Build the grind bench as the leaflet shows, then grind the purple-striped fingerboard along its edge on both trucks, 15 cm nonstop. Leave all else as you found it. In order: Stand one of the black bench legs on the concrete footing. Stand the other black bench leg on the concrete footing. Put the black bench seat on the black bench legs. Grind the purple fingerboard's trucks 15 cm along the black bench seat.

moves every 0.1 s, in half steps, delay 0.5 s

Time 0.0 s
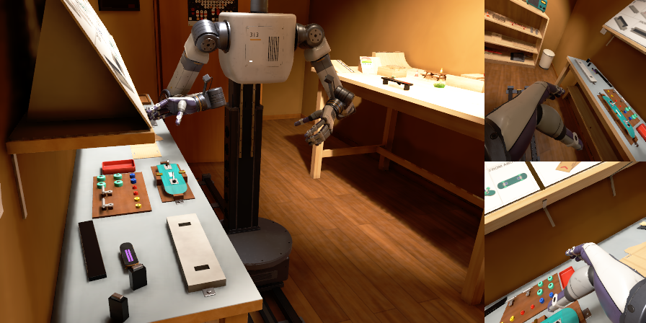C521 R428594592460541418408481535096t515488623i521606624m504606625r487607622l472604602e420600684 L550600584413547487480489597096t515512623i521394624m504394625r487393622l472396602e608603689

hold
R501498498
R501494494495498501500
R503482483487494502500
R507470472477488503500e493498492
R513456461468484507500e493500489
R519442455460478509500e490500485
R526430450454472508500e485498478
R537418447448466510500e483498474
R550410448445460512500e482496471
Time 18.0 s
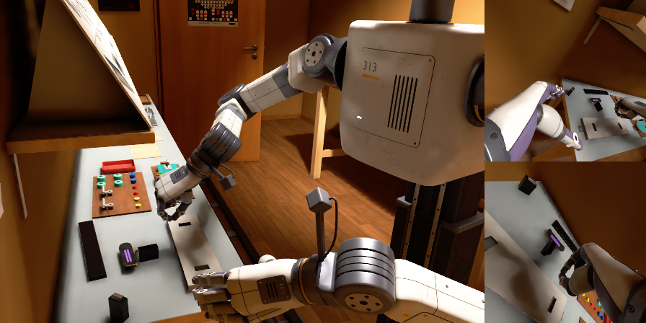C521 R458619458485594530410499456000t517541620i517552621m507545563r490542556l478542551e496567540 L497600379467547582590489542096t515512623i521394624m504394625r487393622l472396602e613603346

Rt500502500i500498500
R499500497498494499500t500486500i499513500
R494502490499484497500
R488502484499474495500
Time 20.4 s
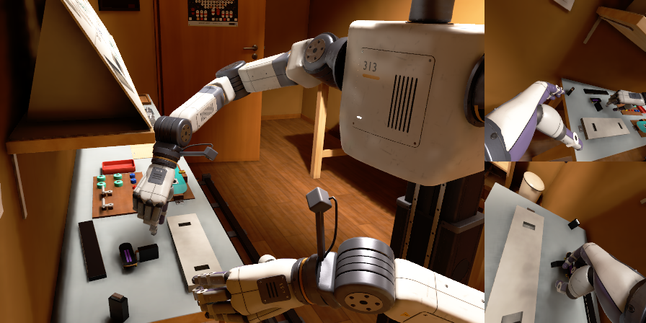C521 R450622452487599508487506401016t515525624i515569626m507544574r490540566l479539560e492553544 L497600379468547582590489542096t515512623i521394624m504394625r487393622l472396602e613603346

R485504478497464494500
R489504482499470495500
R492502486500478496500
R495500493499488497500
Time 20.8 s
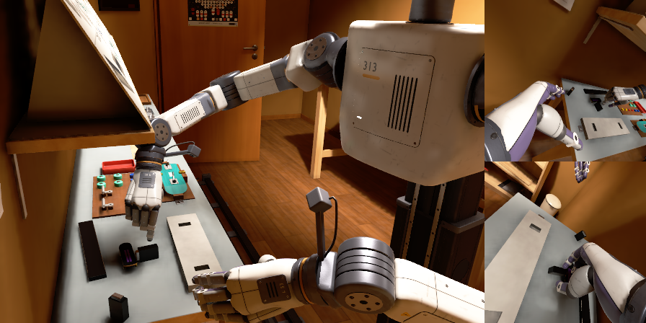C521 R447623447491600503515504401016t515525624i515569626m507544574r490540566l479539560e488559537 L497600379467547582590489542096t515512623i521394624m504394625r487393622l472396602e613603346

hold
hold
hold
hold
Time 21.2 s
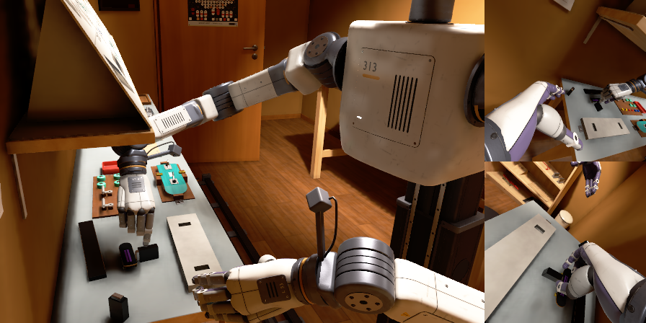C521 R445623443496600499539500408016t515525624i515569626m507544574r490540566l479539560e484565527 L497600379468547582590489542096t515512623i521394624m504394625r487393622l472396602e613603346

hold
R499514502
R499528502
R499536502
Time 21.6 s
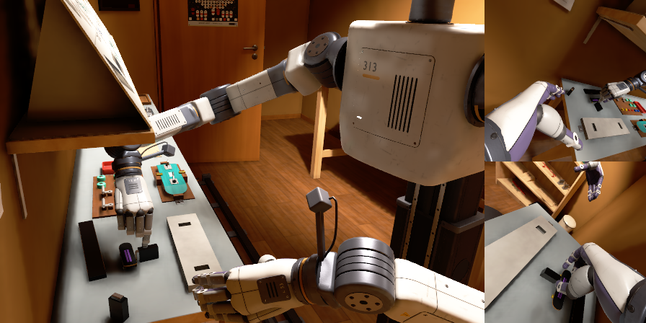C521 R444623442497600498543500410016t515525624i515569626m507544574r490540566l479539560e482566525 L497600379468547582590489542096t515512623i521394624m504394625r487393622l472396602e613603346

R500536500
R500532500
R500526500502498501500
R500516500
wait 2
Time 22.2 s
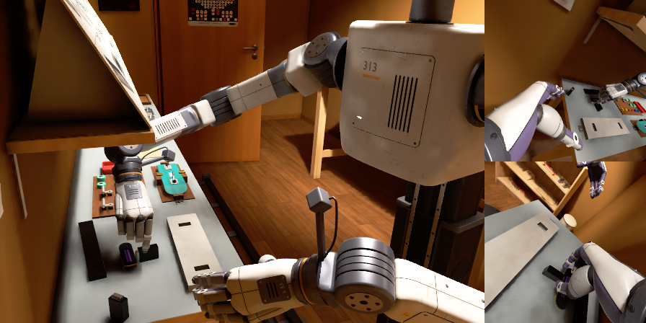C521 R444628442497600498543500410016t515525624i515569626m507544574r490540566l479539560e483567524 L497600379468547582590489542096t515512623i521394624m504394625r487393622l472396602e613603346

hold
Rt500506500i500494500
hold
Ri500494500
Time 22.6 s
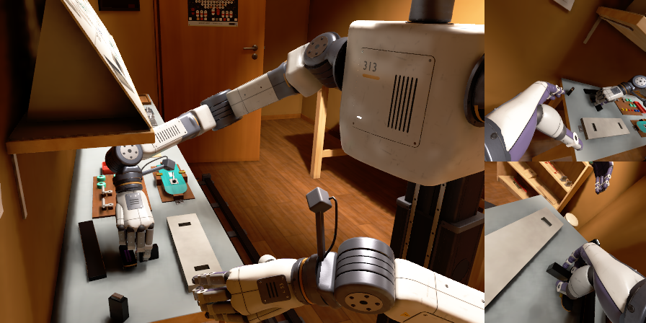C521 R444633442497600499544500410016t515525624i515569626m507544574r490540566l479539560e483570523 L497600379468547582590489542096t515512623i521394624m504394625r487393622l472396602e613603346

Rt500505500i501493500
Rt500504500i501494500
Rt500504500i501493500
Rt500503499i500495499
Rt500505498i500495498m500500498r500500498l500500498
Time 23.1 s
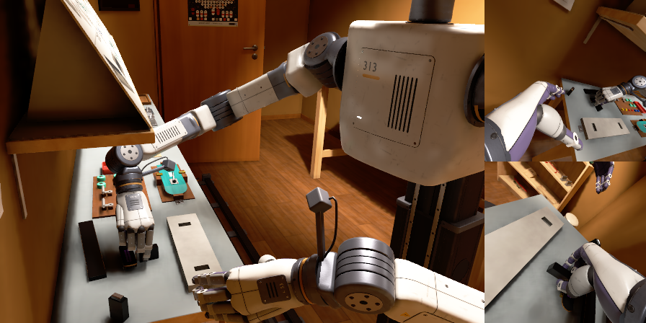C521 R444633442497600499544500410012t515528625i515566626m507544574r490540566l479539560e483570523 L497600379468547582590489542096t515512623i521394624m504394625r487393622l472396602e613603346

Rm500500497r500500497
Rm500500497r500500497l501500497
Rt501504499m500500497r500500497
hold
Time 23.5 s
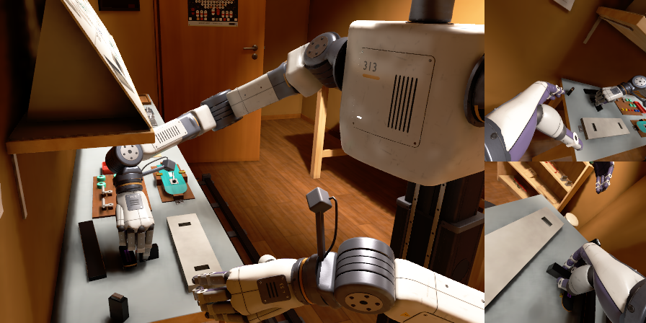C521 R444633442497600499544500410005t515532625i516560626m507544574r490540566l479539560e483570523 L497600379468547582590489542096t515512623i521394624m504394625r487393622l472396602e613603346

Rm500500498r500501498l500501499
hold
R502496501499500502500
R505490503
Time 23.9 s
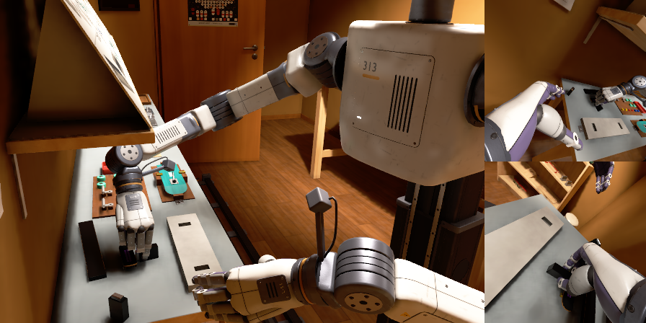C521 R444633442497600499544500410004t515532624i516559626m507544571r490540563l479539557e483570523 L497600379468547582590489542096t515512623i521394624m504394625r487393622l472396602e613603346

R509486505498502503500
R514482508497500505500
R517482510496500507500
R521484512495500509500
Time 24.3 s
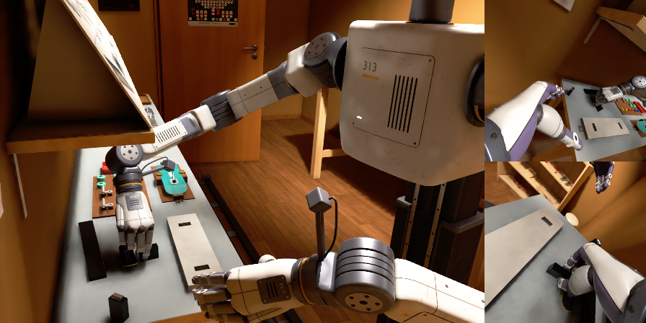C521 R444633442497600499544500410005t515532624i516559626m507544569r490541561l479540556e483570523 L497600379468547582590489542096t515512623i521394624m504394625r487393622l472396602e613603346

R523488513493500512500
R524492514490500517500
R525494512488500521500e522470547
R525498512487500523500
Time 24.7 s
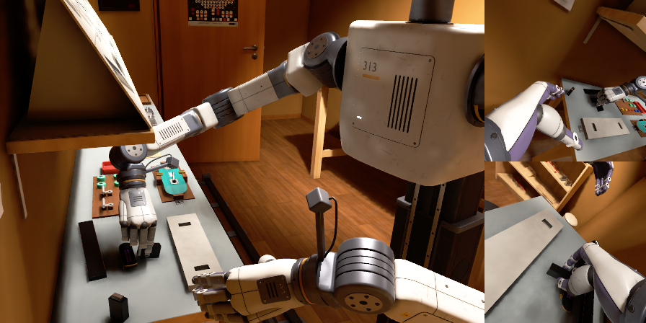C521 R445631443495600498544500410005t515532624i516559626m507544569r490541561l479540555e484568526 L497600379468547582590489542096t515512623i521394624m504394625r487393622l472396602e613603346

R524502511490500522500
R522504510490500522500
R517504507489500519500
R514504508490500517500
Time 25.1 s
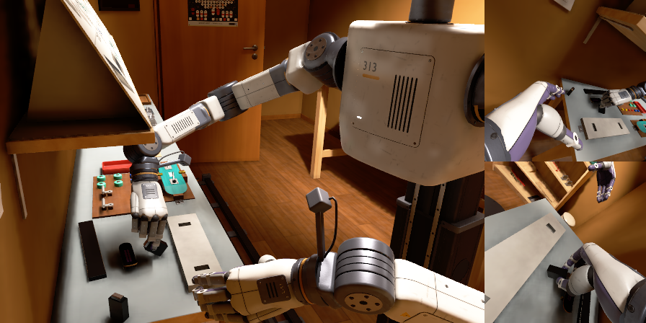C521 R449628445486599493544500410005t516532624i516559626m507544569r490541561l479540555e488564534 L497600379468547582590489542096t515512623i521394624m504394625r487393622l472396602e613603346

R510504506493500512500
R509504505495500509500
R506502501497500505500
hold
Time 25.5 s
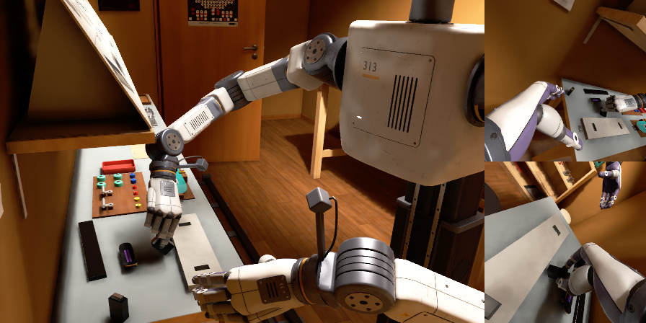C521 R453628447472595487544500410005t516532624i516559626m507544569r490541561l479540555e493559542 L497600379468547582590489542096t515512623i521394624m504394625r487393622l472396602e613603346

hold
hold
R498498499498500503500
R495494497498500508500
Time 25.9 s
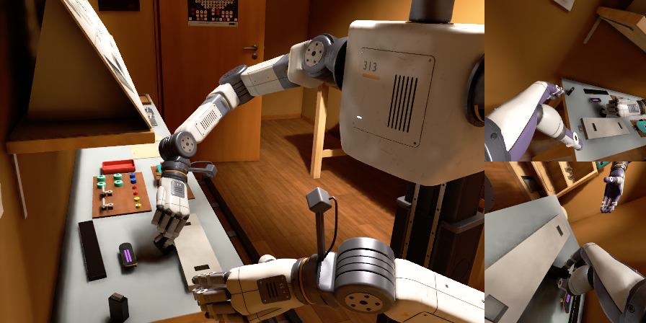C521 R455629448462590481544500410005t515532624i516559626m507544569r490541561l479540555e495556546 L497600379468547582590489542096t515512623i521394624m504394625r487393622l472396602e613603346

R490494497493500517500
R487496495488500525500
R485504494486500529500
R488508493486500529500
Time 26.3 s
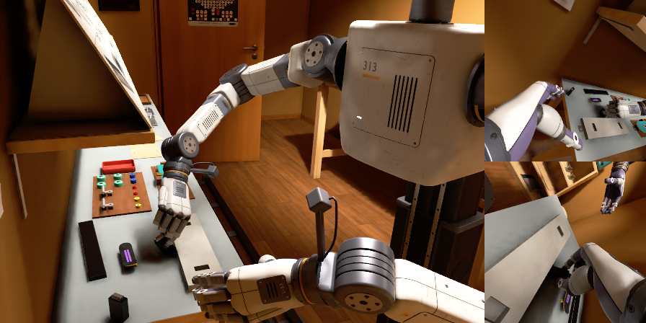C521 R456629448461590481544500410005t515532624i516559626m507544569r490541561l479540555e495555546 L497600379468547582590489542096t515512623i521394624m504394625r487393622l472396602e613603346

R493512496489500524500
R498512499492500518500
R503510502
R507508504
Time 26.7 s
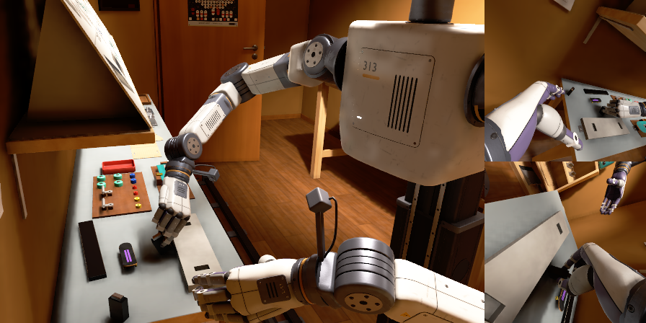C521 R454628447454586478544500410005t515532624i516559626m507544569r490541561l479540555e496554547 L497600379468547582590489542096t515512623i521394624m504394625r487393622l472396602e613603346

R507506504
R508506502
hold
hold
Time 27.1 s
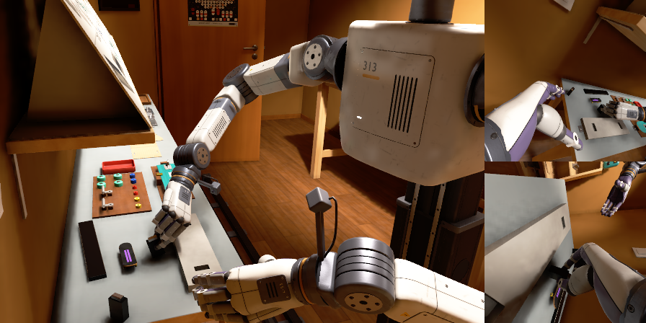C521 R451629446438573471544501410005t515532624i516559626m507544569r490541561l479540555e498556548 L497600379468547582590489542096t515512623i521394624m504394625r487393622l472396602e613603346

hold
Rt500503499i501497499
Rt500501500i500499500
Rt500499500i500501500
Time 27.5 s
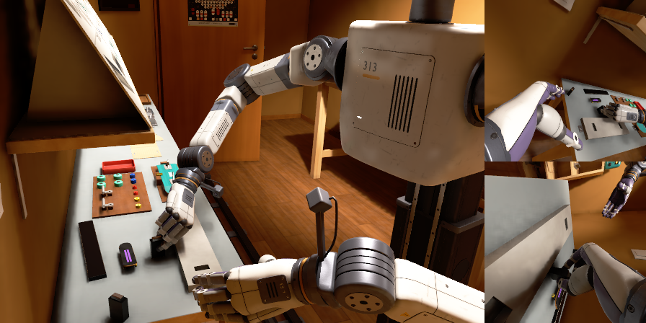C521 R453630447437572470544501410005t515532624i516559626m507544569r490541561l479540555e499556549 L497600379467547582590489542096t515512623i521394624m504394625r487393622l472396602e613603346

Rt500497500i499503500
Rt500495500i499505500
Rt500484500i499518500m500500502r500500502l500500502
Rt500487500m500499503r500499503l500499502
Rm500499504l500499503
Rm499500503r500500502l500500502
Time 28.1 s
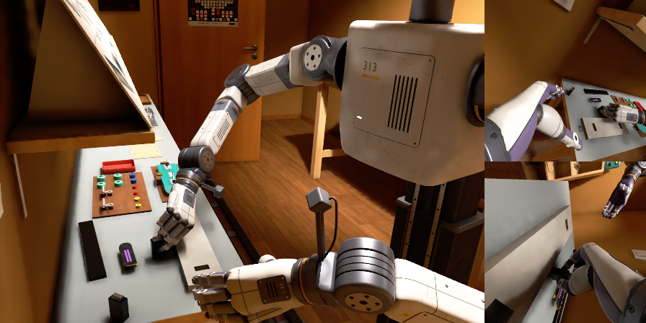C521 R453631447437572470544501410006t515531625i516560626m507544569r490541561l479540555e499556549 L497600379468547582590489542096t515512623i521394624m504394625r487393622l472396602e613603346

Rm499501502r500500502l500500502
Rr500500502
Rm500500501
hold
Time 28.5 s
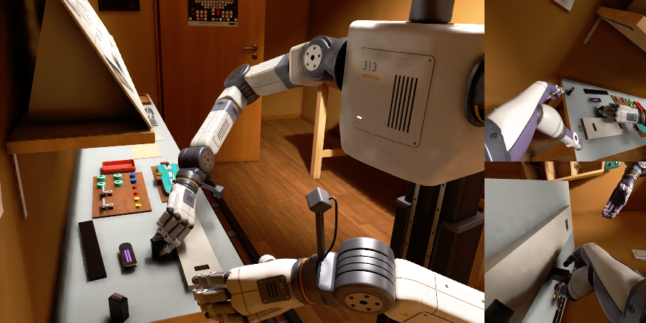C521 R453631447437572470544501410028t515517625i515576626m507543571r490540563l479539557e499556549 L497600379468547582590489542096t515512623i521394624m504394625r487393622l472396602e613603346

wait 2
R500498500
R500494500
R500476500498504499500
R501458498498510496500
R502456497497522494500
R500466496498532492500
R498478496497538489500
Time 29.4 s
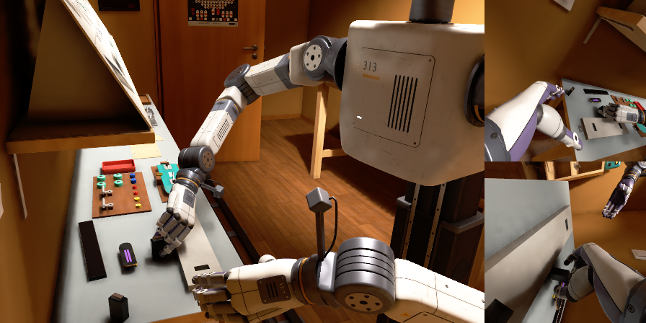C521 R453631447437572470543501410031t515515624i515579626m506543574r490540566l478539560e499556549 L497600379468547582590489542096t515512623i521394624m504394625r487393622l472396602e613603346

R495484497495540488500
R498488496495540488500
R498490496497540489500
R498490496497540489500
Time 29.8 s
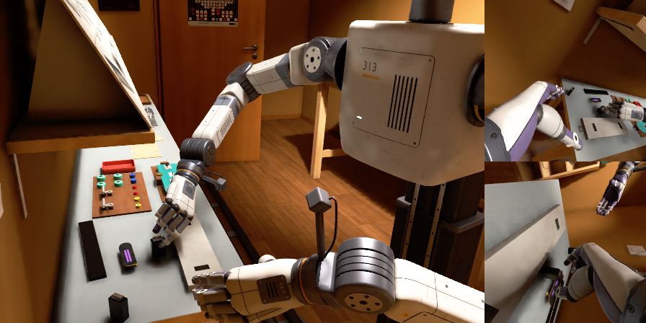C521 R453624446437573474537499407031t515515624i515579626m506543574r490540566l478539560e501555550 L497600379468547582590489542096t515512623i521394624m504394625r487393622l472396602e613603346

R498492496496540491500
R499494495496540491500
R499496495495540488500
R497496494495540488500
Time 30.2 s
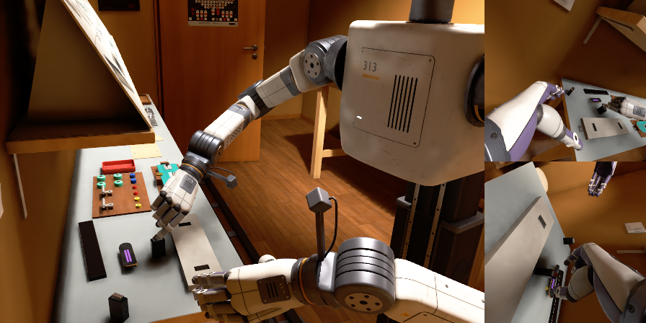C521 R453621446438578488511494401031t515515624i515579626m506543574r490540566l478539560e510569550 L497600379468547582590489542096t515512623i521394624m504394625r487393622l472396602e613603346

R497496494497538489500
R496496495497538489500
R498496496497538489500
R498496496497540489500
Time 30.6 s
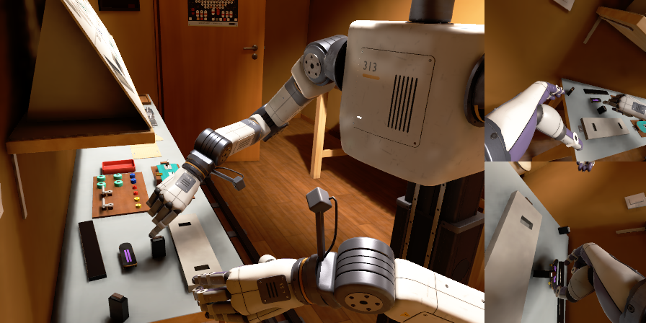C521 R453619446443582503483492402031t515515624i515579626m506543574r490540566l478539560e519584542 L497600379468547582590489542096t515512623i521394624m504394625r487393622l472396602e613603346

R498498496497540489500
R496500495497538489500
R496500495496538491500
R496500495494540490500
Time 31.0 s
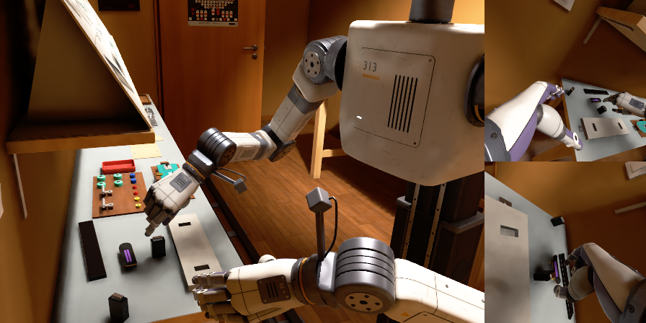C521 R452619446452587515457491410031t515515624i515579626m506543574r490540566l478539560e523596531 L497600379468547582590489542096t515512623i521394624m504394625r487393622l472396602e613603346

R497500498495540488500
R495502497497538489500
R497504498499534490500
R497508498498526492500
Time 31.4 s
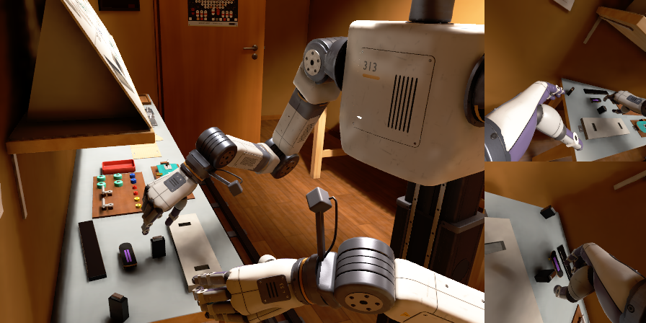C521 R452618445465590524433493426031t515515624i515579626m506543574r490540566l478539560e524603519 L497600379468547582590489542096t515512623i521394624m504394625r487393622l472396602e613603346

R498510499499518495500
hold
hold
hold
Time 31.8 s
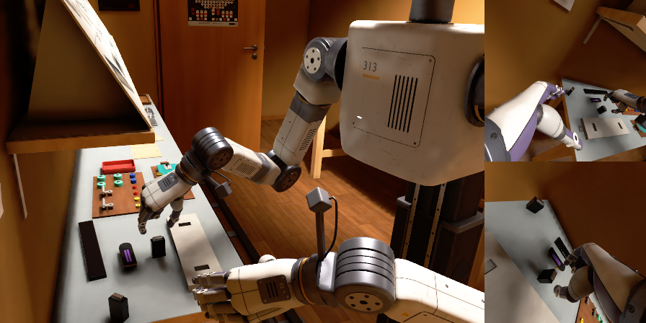C521 R452618445477593528417496444031t515515624i515579626m506543574r490540566l478539560e524608507 L497600379468547582590489542096t515512623i521394624m504394625r487393622l472396602e613603346

hold
hold
R499512502t501503500i501496499
R498526503t501505500i501494499m500500498r500500498l501500498
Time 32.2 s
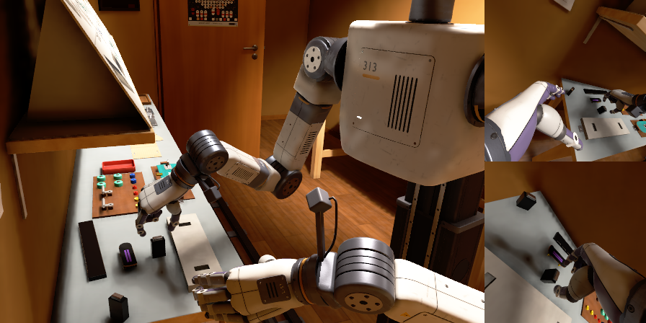C521 R452620445487595530409500459031t515515624i515579626m506543574r490540566l478539560e524609501 L497600379468547582590489542096t515512623i521394624m504394625r487393622l472396602e613603346

R498534503t500502500i500497500m500501500r499500500l501500500
R500532504t500504500i500496500m500500498r500500499l500500499
R500530504t499500500i500501500m500500501r500500501l500500501
R500524504t500499500
R499514502
R500506500t500499500m500500501
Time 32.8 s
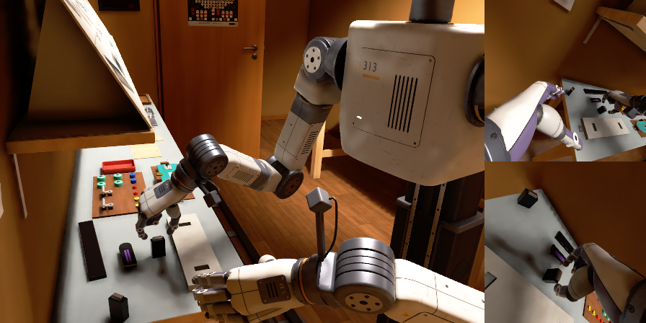C521 R451623445487595530409500459025t515518624i515574625m506543573r490540565l479539559e525609501 L497600379468547582590489542096t515512623i521394624m504394625r487393622l472396602e613603346

hold
hold
hold
Rt500505500i500496500
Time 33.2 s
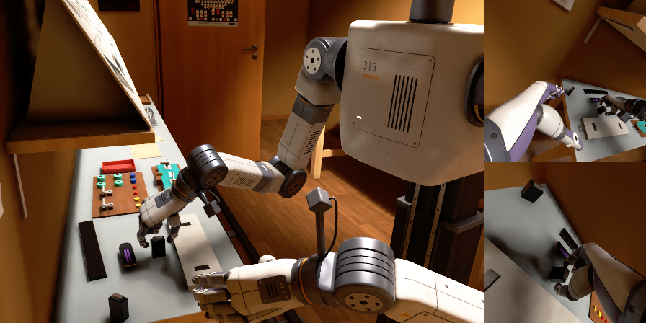C521 R451629446487595530409500459025t515519624i515575625m506543574r490540566l479539559e528610503 L497600379468547582590489542096t515512623i521394624m504394625r487393622l472396602e613603346

hold
Rt500505500i500496500
Rt500505500i500496500
Rt500504500i500496500
Rt500504500i500496500
Rt500501500i499500500
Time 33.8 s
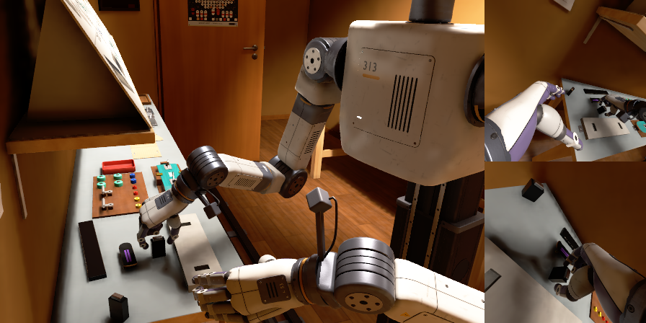C521 R451629446487595530409500459025t515519624i515574625m506543574r490540566l479539560e528610503 L497600379468547582590489542096t515512623i521394624m504394625r487393622l472396602e613603346

Rt500508498i500492498m500500499r500500499l500500499
Rt501516495i502484495m500500497r500500497l500500497
Rt502521493i503479493l501500497
Ri503480494m500500497r500500497
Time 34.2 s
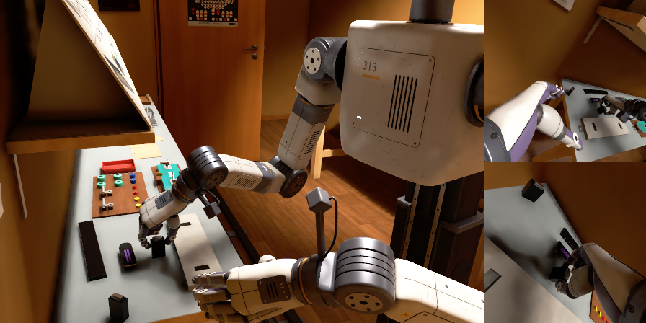C521 R451629446487595530409500459016t515525625i516570625m506543574r490540566l479539560e528610503 L497600379468547582590489542096t515512623i521394624m504394625r487393622l472396602e613603346

Ri503480494m500500497r500500497l501501498
Rm500500497l501500498
Rm500500497r500500497l500500498
Rm500500497l500500498
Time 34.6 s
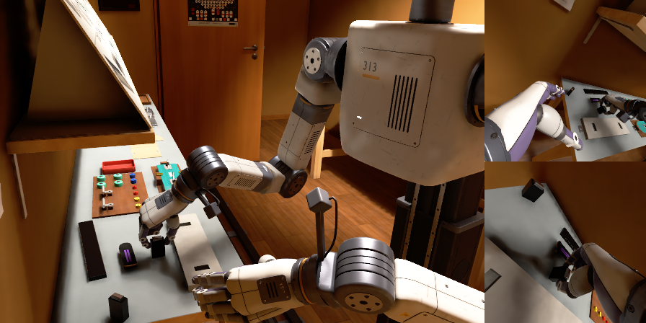C521 R451629446487595530409500459014t515527624i515568625m506543573r490540565l478539558e528610503 L497600379468547582590489542096t515512623i521394624m504394625r487393622l472396602e613603346

R499496502m500500497r500501497l500500498
R501478505
R506460517m500500497l500501498
R516458544500502500500
R526468572500506500500t501519494m500501498r500501499
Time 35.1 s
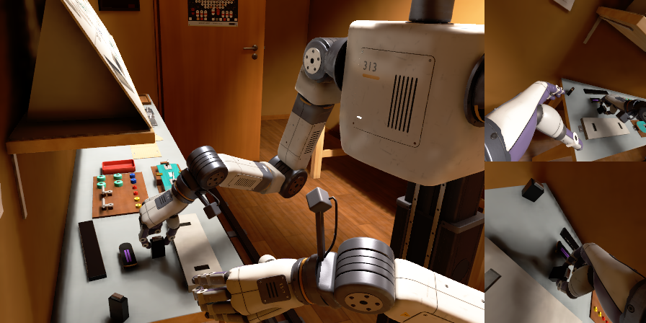C521 R451629446487595530409500459013t515528624i516568625m506544569r490540561l479540555e528610503 L497600379468547582590489542096t515512623i521394624m504394625r487393622l472396602e613603346

R530480589500508500500
R533486592500508500500
R530492589500508500500m500501500r499501499l500501499
R528496576500506500500
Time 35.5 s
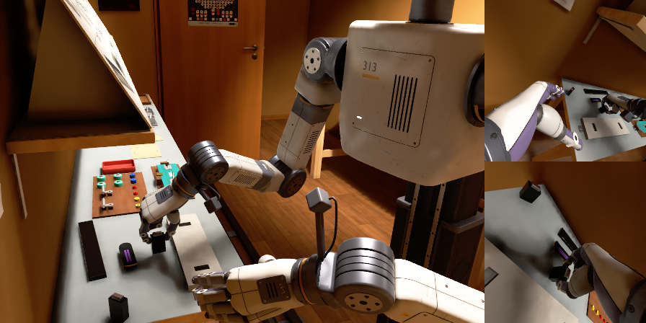C521 R452625447487595530409500459013t515528624i516568625m506544565r490541558l479540552e528609504 L497600379468547582590489542096t515512623i521394624m504394625r487393622l472396602e613603346

R521506556
R512512535500504500500
R505512515
hold
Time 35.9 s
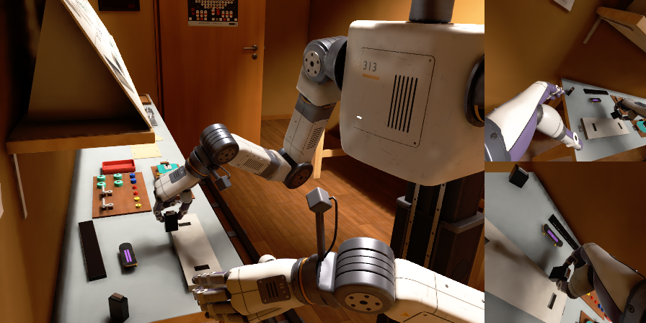C521 R458620464488595530407500463013t515528624i516568625m506544563r490542557l478541551e535607516 L497600379468547582590489542096t515512623i521394624m504394625r487393622l472396602e613603346

R500502500503500499500
hold
hold
hold
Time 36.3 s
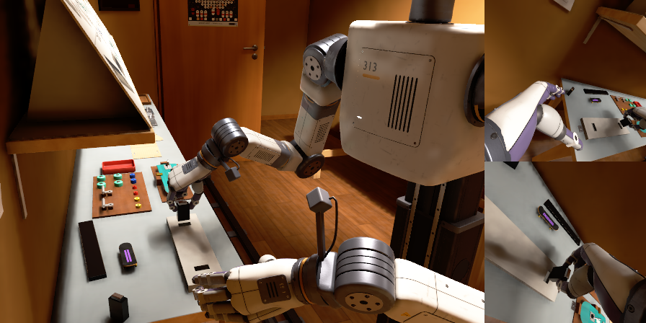C521 R462621475489595530406499466014t515528624i516568625m506545563r490542556l478542551e544604525 L497600379467547582590489542096t515512623i521394624m504394625r487393622l472396602e613603346

R501504498499500502500
R504508498500500504500
R504512498
R503510499
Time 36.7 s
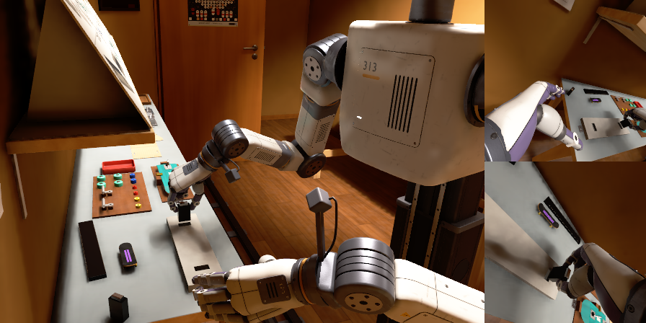C521 R462622476489594531406500467014t515528624i516568625m506545563r490542556l478542551e545604525 L497600379468547582590489542096t515512623i521394624m504394625r487393622l472396602e613603346

R500512500
R500510500
R500510500
R500510500
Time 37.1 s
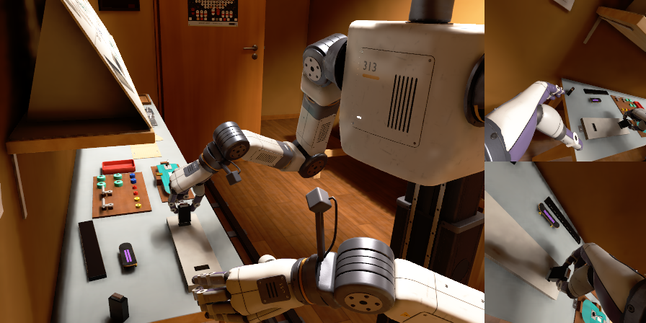C521 R463623476488594531406498467014t515528624i516568625m506545563r490542556l478542551e546604525 L497600379468547582590489542096t515512623i521394624m504394625r487393622l472396602e613603346

R500510500
R500510500
R500510500
R500510500
